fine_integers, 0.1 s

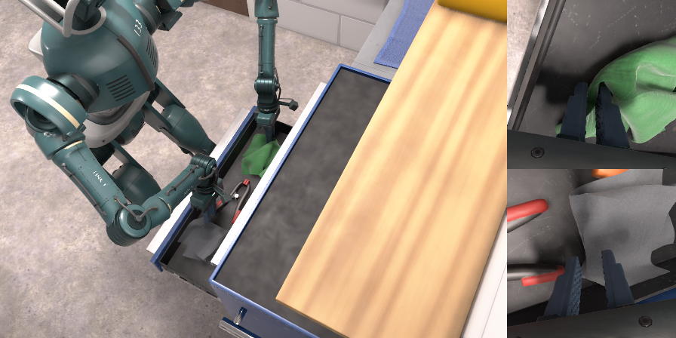R 316 -113 64, 7 -29 -95, 3 -96 29, 22. L 335 235 29, 15 -31 -94, 20 -92 34, 10. Base. Camera 886 -516 1417, -34 38 -86, 86 49 -12
31573,-11336,6357,28441,576,999,2204,33465,23496,2869,27869,3261,1650,1021,0,0,0

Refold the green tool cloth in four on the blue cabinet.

31068,-12059,8547,29505,1113,759,2205,33467,23500,2886,27875,3260,1654,547,-2,-1,-1
